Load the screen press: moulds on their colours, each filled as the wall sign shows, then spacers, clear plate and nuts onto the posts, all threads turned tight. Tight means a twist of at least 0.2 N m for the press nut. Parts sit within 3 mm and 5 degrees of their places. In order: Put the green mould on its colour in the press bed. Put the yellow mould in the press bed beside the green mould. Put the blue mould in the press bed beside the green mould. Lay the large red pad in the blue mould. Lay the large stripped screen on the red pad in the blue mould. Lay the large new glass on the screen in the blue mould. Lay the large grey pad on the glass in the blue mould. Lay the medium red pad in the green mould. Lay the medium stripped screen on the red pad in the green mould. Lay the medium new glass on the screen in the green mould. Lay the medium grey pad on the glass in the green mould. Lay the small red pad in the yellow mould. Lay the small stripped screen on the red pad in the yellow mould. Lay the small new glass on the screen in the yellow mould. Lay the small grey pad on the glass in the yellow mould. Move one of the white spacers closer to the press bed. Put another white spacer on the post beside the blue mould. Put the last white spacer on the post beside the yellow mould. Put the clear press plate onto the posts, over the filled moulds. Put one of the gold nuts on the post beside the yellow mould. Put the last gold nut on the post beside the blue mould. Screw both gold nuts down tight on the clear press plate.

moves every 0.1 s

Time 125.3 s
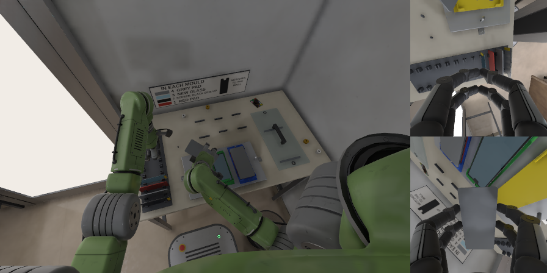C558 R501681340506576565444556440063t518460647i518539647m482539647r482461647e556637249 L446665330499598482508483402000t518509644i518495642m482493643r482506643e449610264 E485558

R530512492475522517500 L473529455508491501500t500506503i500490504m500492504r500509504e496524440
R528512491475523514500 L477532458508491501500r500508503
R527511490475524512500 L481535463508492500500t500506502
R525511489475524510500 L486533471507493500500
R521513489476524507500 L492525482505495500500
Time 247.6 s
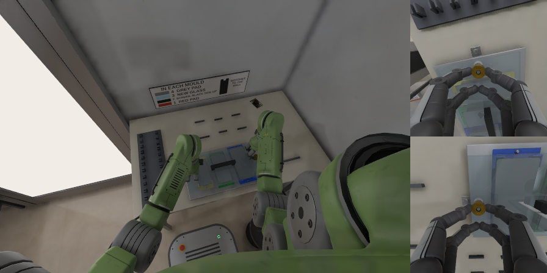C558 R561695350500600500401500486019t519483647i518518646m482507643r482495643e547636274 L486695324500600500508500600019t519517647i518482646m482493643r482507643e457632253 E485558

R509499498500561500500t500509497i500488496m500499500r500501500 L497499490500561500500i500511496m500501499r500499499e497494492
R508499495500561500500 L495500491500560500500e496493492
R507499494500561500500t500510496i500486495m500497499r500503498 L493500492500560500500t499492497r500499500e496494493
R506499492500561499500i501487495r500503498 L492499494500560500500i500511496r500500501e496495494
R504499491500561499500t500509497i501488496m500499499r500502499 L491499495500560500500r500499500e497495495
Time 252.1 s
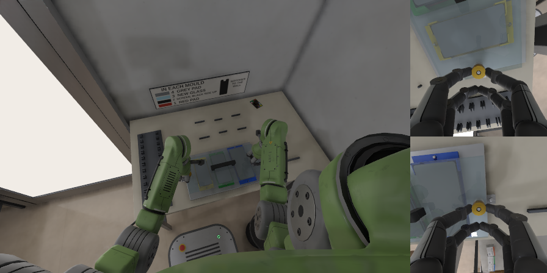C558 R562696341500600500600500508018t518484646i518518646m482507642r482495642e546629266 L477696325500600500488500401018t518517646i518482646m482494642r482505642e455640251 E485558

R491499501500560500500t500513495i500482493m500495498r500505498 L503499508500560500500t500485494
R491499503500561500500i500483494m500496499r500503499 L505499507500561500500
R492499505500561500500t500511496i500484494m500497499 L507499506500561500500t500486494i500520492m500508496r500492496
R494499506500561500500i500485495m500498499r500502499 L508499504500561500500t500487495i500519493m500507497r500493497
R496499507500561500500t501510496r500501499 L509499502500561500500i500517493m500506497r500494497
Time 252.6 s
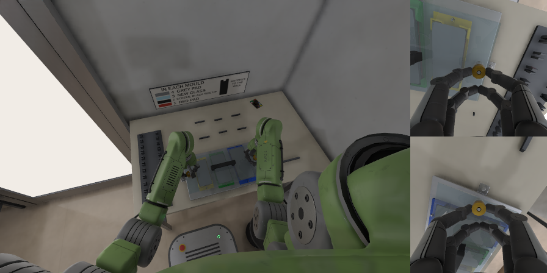C558 R558696344500600500552500415019t518483647i518518646m482508643r482495642e546633267 L480696329500600500406500466018t519517646i518483646m482494643r482505642e457637256 E485558

R497499508500561500500i500486495m500499499 L509499500500560499500
R499499509500561500500i500487496m500499500r500501500 L509499498500561499500t500488496i500517494m500505498r500495498
R502499508500560500500i500487495r500501500 L509499496501561500500i500516494
R504499507500561500500t500510496i500486494m500498499 L508499494501561500500
R505499506500561499500 L506499492500560500500t499489496i500515495m500504499r500497499
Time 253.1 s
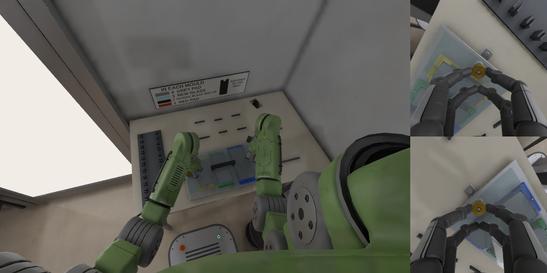C558 R558696348499600500447499415019t519484646i518518646m482508643r482494642e547635272 L484696328500600500428500569018t519517647i518482646m482493643r482505643e458636256 E485558

R506499505500561499500 L505499491500560500500t499490496i500513495m500502499r500498499
R508499503500561500500 L503500490500561500500t500492497i500512496m500501500r500499500
R509499501501561500500t500511496i500485495m500498499r500503499 L501500489500561500500i500511496m500499500r500501500
R509499499500561499500t500512496m500497499 L499499490500561500500t500493498i500510497
R509499497500560500500i500484495 L497499490500560500500m500499500r500501500
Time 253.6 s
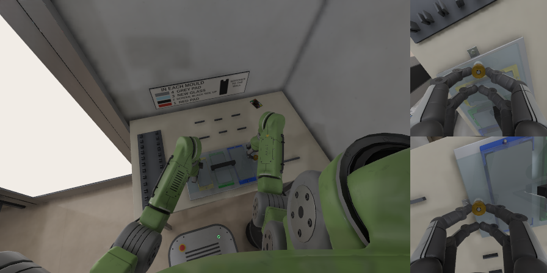C558 R562696350500600500400500510019t518484647i518518646m482508642r482495642e548637274 L486696323500600500529500596019t519517647i518482647m482492644r482507643e457635252 E485558

R508499496500560500500t500511496 L495500491500561500500
R507499494500560500500t500510496i500486495m500499499r500501499 L493500492500561500500
R505499492500561500500t500508497i500488496m500501500r500499500 L492499494500560500500t499495498i500509497m500499500r500501501
R504499491500561500500t500508497i500490496m500502501r500498501 L491499496500560500500m500498501r500502501
R502499490500561500500t500507497i500491497m500502501r500498501 L490500498500561500500t500496498i501508497r500502501
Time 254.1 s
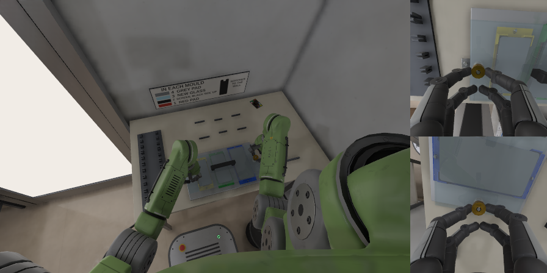C558 R566696347500600500464500593019t518483647i518518646m482509643r482493643e548639272 L482696320500600500598500518020t518517647i518481647m482491644r482508644e455633248 E485558

R500499490500561499500t500506498i500492498 L490500500500561500500t500497499i500506498
R498499490500560500500t500502499i500497499m500500499r500500499 L491499502500561500500t500499500i500502500m500501500r500499500
R497499491500556500500t500499500i500501500 L492499503500557500500t500500501i500499500m500501499r500499499
R498498494500536500500t500499500i500501500m500501500r500499500 L495499502500536500500t500501500i500499500m500499499r500501500
R499498498500508500500t500499500i500502500m500502500r500498500 L498499500500508500500t500501500i500498500m500498500r500502500
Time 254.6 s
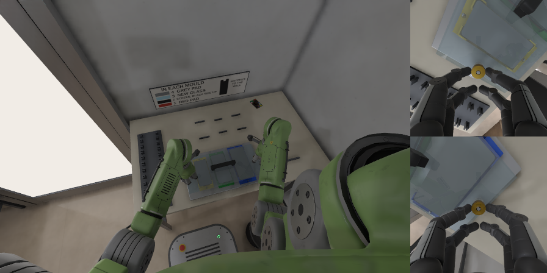C558 R565696343500600500556500583023t518481647i518520647m482510642r482493642e547641269 L478696321500600500570500429023t518519648i518479647m482490644r482508644e454630248 E485558

R501499503500476500500t500498500i500502500m500503501r500497501 L503499497500476500500t500502499i500498499m500497500r500503500
R502499506500453500500t500495499i500505499m500507501r500491501 L506499495500453500500t500505499i500495500m500492501r500509501
R502499508500442500500i500504500m500510503r500488503 L508499495500442500500i500496500m500490502r500512502
R500499508500439500500t500497500i500502500m500510503r500489503 L509499497500439500500i500498500m500490502r500511502
R497499508500439500500m500507502r500492502 L509499499500439500500r500507502
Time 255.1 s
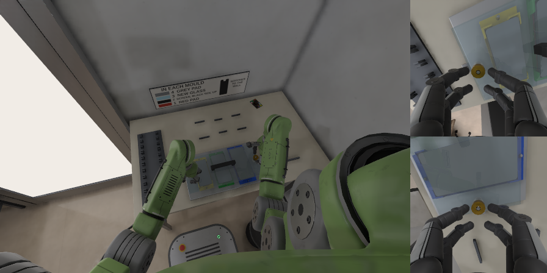C558 R566696347500600500482500598032t518476646i518525647m482520645r482481645e548640272 L481696320500600500600500498033t518524646i518475647m482480645r482520646e455632248 E485558

R496499508500440500500m500504501r500495501 L509499501500439500500m500496501r500504501
R494499507500440500500 L508500503500440500500
R492499505500440500500m500502501r500498501 L507500506500440500500
R491499503500439500500 L505500507500439500500m500499500r500501500
R491499502500439500500m500501500 L503499507500439500500
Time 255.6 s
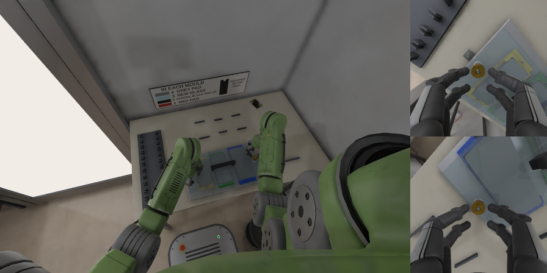C558 R563696350500600500404500528033t518476647i518524647m482524647r482476647e548638275 L485696323500600500546500589033t518524646i518475647m482476646r482524646e457635251 E485558

R490499499500440500500 L501499508500440500500
R490499496500440500500 L499499508500440500500
R491499495500440501500 L497499508500440500500
R492499493500440501500 L495499507501439500500
R493499492500439500500 L493499506501439500500
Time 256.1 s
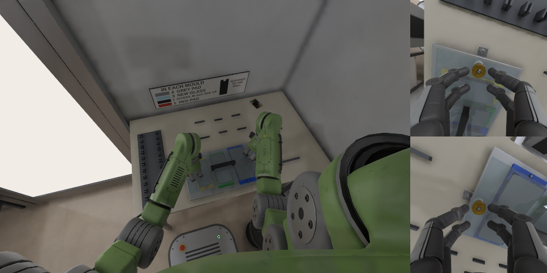C558 R558696349500600500432500427033t518476647i518524647m482524646r482476647e547636273 L485696327500600500442500581033t518524646i518475647m482476646r482524647e458636255 E485558

R495500490500439500500 L492500505500440500500
R497499490500440500500 L491500503500440500500
R499499490500440500500 L490499501500440500500
R501499490500440500500 L490499499500440500500
R503499490500440501500 L491499497500440500500
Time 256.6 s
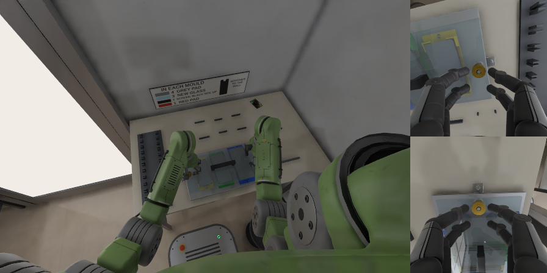C558 R557696344500600500535499406033t518476647i518524647m482524646r482476647e546634268 L480696329500600500401500485033t518524646i518475647m482476646r482524647e457638256 E485558

R505499491500439501500 L491500494500439500500
R506499492500439500500 L492500493500439500500
R508500494500440500500 L494500492500440500500
R509500496500440500500t500503500i500497500m500497500r500503500 L496499491500440500500t500498500i500503500m500502500r500497500
R509500499500439500500t500506500i500495500m500495500r500505500 L498500490500440500500t500495500i500505500m500504500r500495500
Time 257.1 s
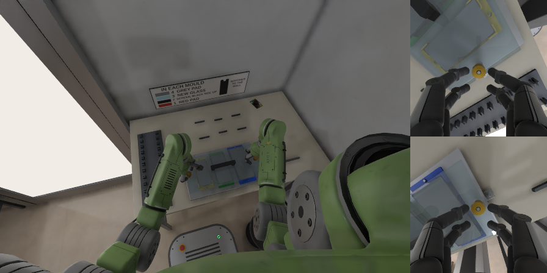C558 R561696341500600499599500489031t518476647i518524647m482524646r482476647e546632266 L477696326500600500469500405032t518524646i518476647m482476646r482524647e455640252 E485558

R508500500501443500500i500495500r500505500 L499501490500444500500i500505500m500504500
R505500500500464500500t500506500i500495500m500495500r500505500 L499501493500464500500t500496500i500505500m500504500r500495500
Ri500495500m500495500r500505500 L499500497500486500500t500496500i500505500m500504500r500495500
Rt500505498i500493498m500493498r500507498 L500499499i500501500m500504500
Rt500511495i500485494m500487495r500514494 Lt500497499i500506498m500504499r500496499
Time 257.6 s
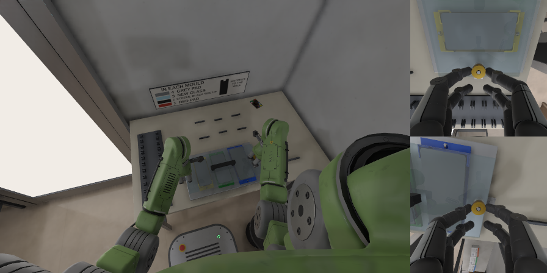C558 R563696342500600499591500542020t518482647i518519647m482516646r482484646e546630267 L477696324500600500523500403021t518518647i518481647m482482646r482516647e454641250 E485558

R499499499501504500500t500513494i500481492m500485493r500516493 L500500500500505500500t500492496i500514494m500511495r500489495
R496499498501525500500 L500500503500525500500t500486494i500522491m500517492r500482492
R492499498500547500500t500513495i500481492m500493497 L500499506500547500500i500522491m500515493r500485493
R490499499500558500500 L501499508500558500500t500485495i500522491r500490496
R490499501500561500500m500494498 L503499508500560500500m500509497
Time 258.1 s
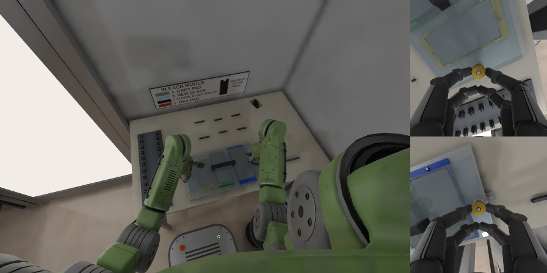C558 R561697341500600500599500486018t518483646i518518646m482507642r482495642e546632266 L477697326500600499467499406018t518517646i518482646m482493641r482505642e455640253 E485558

R491499503500561500500 L505498507501560500500t500485494i500522491
R492499505500561500500t501512495i500483493m500496498r500504498 L506499506501561499500m500508497
R494498506501561500500 L508499504500561499500t500486494i500520492m500507497r500493496
R496498507501561500500t500511496i500484494r500503499 L509499502500560500500t500488495i500518493m500505498r500495497
R498499508500561500500m500497499 L509499500500560500500i500517494m500504499r500496498
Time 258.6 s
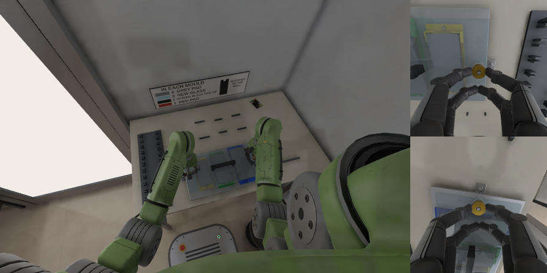C558 R557696344500600500532500405018t518483646i518518646m482507642r482494642e546635268 L481697329500600500401500487018t519517646i518483646m482493642r482505642e457638256 E485558

R500499509500561500500m500496498 L509499498500561500500
R502499508500561500500m500497498 L509499496500561500500t500489496i500517494
R503498508500561500500 L508499494500560500500m500503499r500496499
R505499506500560499500 L506499492500560499500i500516494r500497499
R507499505500560499500t501510496i500485494m500498499r500502499 L505499491500560499500t499490496i500515495m500502499
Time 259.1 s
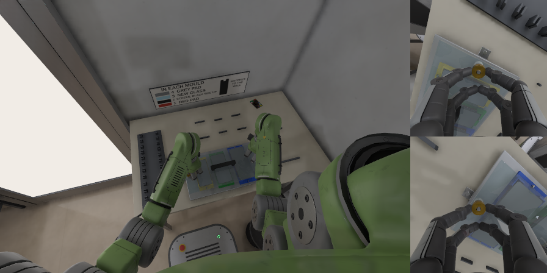C558 R558697349500600500429500429019t518483646i518518646m482507642r482494642e547637273 L485697327500600500444500583019t519517646i518482647m482493643r482506643e458636255 E485558

R508498503500561500500 L503499490500560500500t499491496i500514495m500501499r500498499
R509498502500561500500 L501499489500561500500t500491497i500513496r500499500
R509498499500561500500m500497499r500503499 L499499490500561500500m500501500
R509498497500561500500t500511496i500484494m500496499 L497499490500560500500t500490496i500515494m500502499r500498498
R508499495500561500500 L495499491500560500500i500515494r500498498
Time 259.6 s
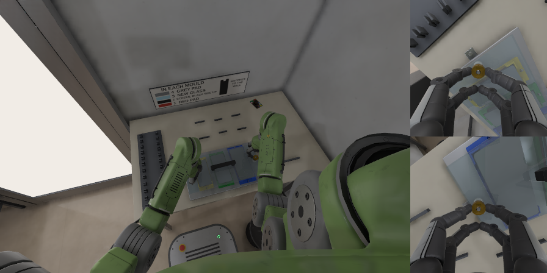C558 R563697350499600500405500533019t518483647i518518646m482507642r482494642e548639274 L485696322500600500549501587019t519517646i518482647m482492643r482506643e456635251 E485558

R507498493500560499500 L493499492500560500500t499492497i500513495m500501500r500499500
R505498492500560499500 L492499493500560499500i500514495r500499500
R504498491500561500500t500510496i500486494m500498499r500502499 L491499495500561499500t500491496i500516494m500502499r500497499
R502498490500561500500 L490499497500561500500t500491497i500515495
R500498489500561500500t500507498i500490497m500499500r500500499 L490499499501561500500t500494497i500511496m500501499r500498499
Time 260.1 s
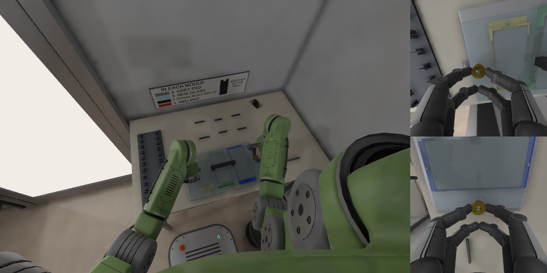C558 R566697346500600500487500599019t518483647i518518646m482507642r482494643e548641271 L481696320500600499600500496019t518517646i518482647m482493643r482506643e455634248 E485558

R498498489500561500500t500502499i500497499m500499500r500501500 L491499502501561500500t500498499i500504499m500500501r500499500
R496498490500557500500t500499500i500501500m500501500r500500501 L492498503500556500500t500501500i500499500m500499500r500501500
R497498494500535500500t500499500r500499500 L495498502500535500500t500501500i500499500m500499500r500502500
R499498498500508500500t500499500i500501500m500502500r500498500 L498498499500508500500t500502500i500498500m500498500r500503500
R502499503500476500500t500498500i500501500m500503500r500497500 L503499497500477500500t500502500i500498500m500497501r500503501
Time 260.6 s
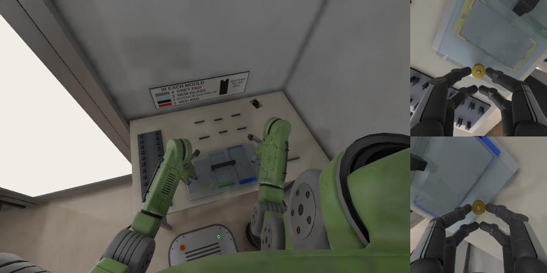C558 R565696343500600500557500582024t518481647i518521647m482508643r482492643e547642269 L478696321500600500572500430024t519519647i518479647m482491643r482508643e454632248 E485558

R503499506500453500500t500495499i500505499m500508501r500491501 L506499495500453500500t500505500i500495499m500491501r500509501
R502500508500442500500t500495499m500511502r500488502 L508500496500441500500i500496499m500489502r500512502
R499499508500439500500t500497500i500503500m500511503r500488503 L509500497500439500500m500489502r500512502
R497499508500439500500m500508502r500492502 L509499500500440500500r500508502
R496499508500440500500r500495501 L509499501500440500500i500501500m500495501r500505501
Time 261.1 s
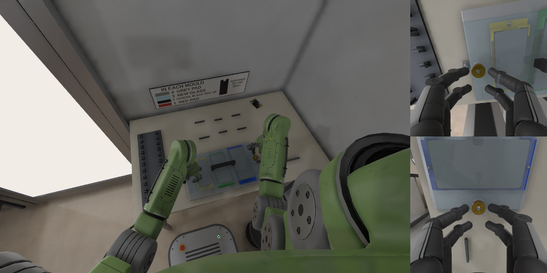C558 R566696348500600500462500593033t518475647i518525646m482521646r482479646e548640273 L482696320500600500598500521033t519524647i518475646m482478646r482521646e455634248 E485558

R494499506500440500500m500503501r500497501 L508499504500439500500i500501500r500503501
R493499505500439500500 L506500505500439500500m500498501
R491499503500439500500 L505499507500440500500
R490499501500440500500 L503499507500440500500
R490499499500440500500 L501499508500440500500
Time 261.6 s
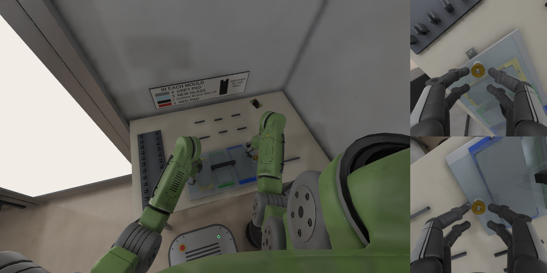C558 R562696350500600500400500508033t518476647i518525647m482524646r482476647e547639274 L486696324500600499525500597032t519524647i518476646m482475647r482524646e457636252 E485558

R490499498500440500500 L499500508501440500500
R491499496500440500500 L497499508501440500500
R492499493500440500500 L495499507500439500500
R493499492500440500500 L493499506500439500500
R495499491500439501500 L492500505500440500500
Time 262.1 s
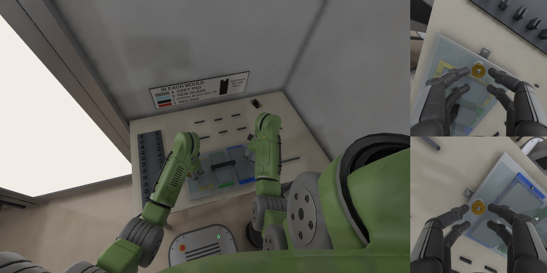C558 R558696348500600500448500415033t518476647i518525647m482524646r482476647e546637272 L484696328500600500424500565032t519524647i518476646m482475647r482524646e458637256 E485558

R497499490500439501500e499494492 L491500503500440500500
R499499489500440500500e499492491 L491499501500440500500e499500501
R501499490500440500500 L490499498500440500500e497504498
R503500490500440500500 L490499496500440500500e497506496
R505499491500440500500 L491500495500439500500e497505495
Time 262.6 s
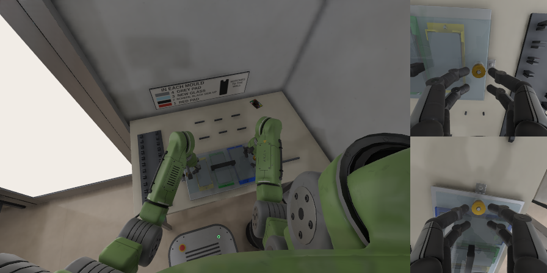C558 R558696343500600499553500415033t518476647i518525647m482524646r482476647e546635267 L479696329500600500407500462032t519524647i518476646m482475647r482524646e456639255 E485558

R506499492500440500500 L492499494500439500500e497504494
R507500494500439500500 L494500492500440500500e497504492
R508500496500439500500t500503500i500497500m500498500r500503500 L496500490500440500500t500497500i500502500m500503500r500498500e497504491
R509499499500440500500t500505500i500495500m500495500r500505500 L498500489500440500500t500495500i500505500m500505500r500495500
R509500500500444500500t500505500i500495500r500505500 L499500490500444500500t500495500m500505500
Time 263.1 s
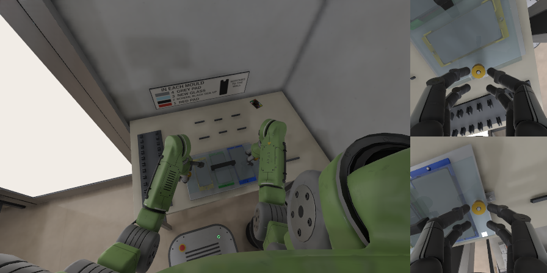C558 R562696341500600499600500509028t518478647i518522647m482522646r482478647e546632266 L477696325500600500492500400028t519522647i518478646m482478647r482522646e455641251 E485558

R506500500500464500500t500505500i500495500m500495500r500505500 L499501493500464500500t500495500i500505500m500505500r500495500
Rt500504500i500495500m500496500r500505500 L500500497500486500500t500496500i500505500m500505500r500495500
R499499499501498500500t500504498i500495498m500495498r500505498 L500500499t500497499i500504499m500504499r500496499
Rt500509496i500487495m500488495r500512495 Lt500492497i500512496m500511496r500489496
R500499499500500500500t500514494i500480491m500482492r500518492 Lt500487494i500520491m500517492r500483492
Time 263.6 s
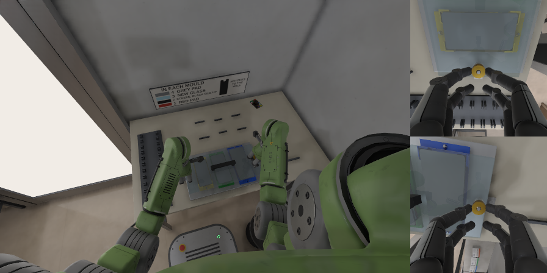C558 R563697342500600500592500540020t518483646i518519646m482513644r482487645e546631266 L477697323500600500524500403020t518517646i518481647m482486645r482514645e454642250 E485558

Ri500479491 Lt500486494i500520491m500516492r500484493
Rt500515494i500478491m500490496r500510496 Lt500485494i500522491m500512495r500489495
Lt500485494m500509496
hold
R499498499 Lm500509496
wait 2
R496498499496523499500t500522490i500468484m500482490r500519490 L500499503500524504500t500477489i500532484m500519489r500482490
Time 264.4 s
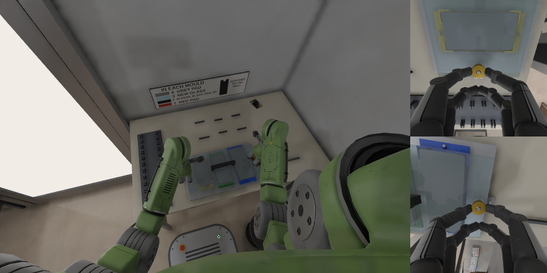C558 R563697341500600499593500537018t518483646i518518646m482506642r482494642e546631266 L477697323500600500521500402018t519517646i518482646m482494642r482506642e454642250 E485558

R492499499493546499500t500528485i500460476m500474483r500526482 L501500506500547508500t500471485i500540477m500526483r500474484
R491499500495556499500t500529485m500473483r500527482 L502500508501558506500i500540476m500527483r500473483
R491499501498557500500t501529484i500459475m500473482r500527482 L503500507501558502500t500471484i500541476m500527482
R492499503500557500500 L504500506500558500500t500470484i500540476
R493499504500557500500 L506500505500559500500
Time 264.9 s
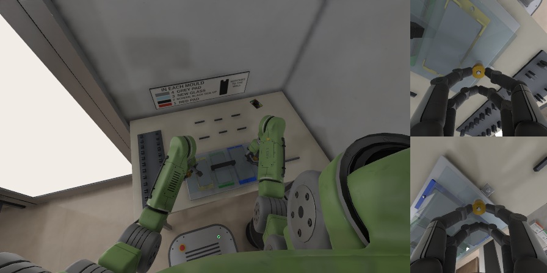C558 R559697342496600494580500441017t519484646i518518646m482505642r482495642e547633270 L478697328495600505426500433017t519516646i518483646m482495642r482505641e456640252 E485558

R494499505500557500500 L507500504500559500500
R496499506500557500500 L508500502500558500500
R498499507500557500500 L508500500500558500500
R499499507500557500500 L509500499501559500500
R501499507501557500500 L508500497501558500500
